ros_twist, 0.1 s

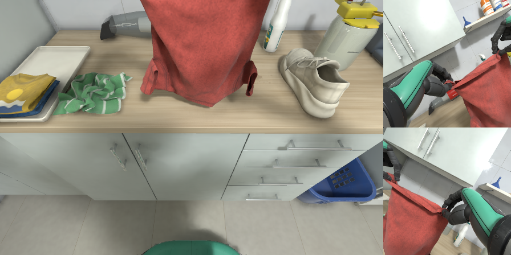R 481 -108 1218, 62 36 -69, 68 18 71, 0, tips 17 43 122, 23 58 125, 6 56 124, -10 43 56, -22 42 51. L 480 96 1219, 62 -38 -69, -69 17 -71, 0, tips 16 -42 123, 24 -53 125, 5 -51 124, -10 -43 56, -22 -42 51. Base. Head 0 46. Camera 131 0 1292, 60 0 -80, 0 -100 0

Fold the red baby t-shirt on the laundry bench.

right_twist: {linear: {x: -0.040, y: -0.001, z: 0.000}, angular: {x: -0.04, y: 0.22, z: -0.09}}
right_gripper: {position: 0.000}
right_thumb: {thumb_x: 0.000, thumb_y: 0.000, thumb_z: 0.000}
right_index: {index_x: 0.000, index_y: 0.000, index_z: 0.000}
right_middle: {middle_x: 0.000, middle_y: 0.000, middle_z: 0.000}
right_ring: {ring_x: 0.000, ring_y: 0.000, ring_z: 0.000}
right_little: {little_x: 0.000, little_y: 0.000, little_z: 0.000}
left_twist: {linear: {x: -0.045, y: 0.001, z: 0.001}, angular: {x: 0.04, y: 0.22, z: 0.09}}
left_gripper: {position: 0.000}
left_thumb: {thumb_x: 0.000, thumb_y: 0.000, thumb_z: 0.000}
left_index: {index_x: 0.000, index_y: 0.000, index_z: 0.000}
left_middle: {middle_x: 0.000, middle_y: 0.000, middle_z: 0.000}
left_ring: {ring_x: 0.000, ring_y: 0.000, ring_z: 0.000}
left_little: {little_x: 0.000, little_y: 0.000, little_z: 0.000}
cmd_vel: {linear: {x: 0.000, y: 0.000}, angular: {z: 0.00}}
head: {pan: 0.00, tilt: 0.00}
